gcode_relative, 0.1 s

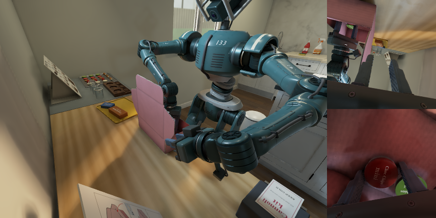R 393 32 20, 1 2 -100, 65 -76 -1, 63. L 547 257 174, -1 -87 -49, 100 -1 -1, 30. Base. Camera 780 526 481, -51 -71 -49, -82 57 1

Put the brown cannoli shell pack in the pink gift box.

T1 G91 G1 X0.0 Y0.0 Z11.4 A0.0 B0.0 C0.0 S69.2
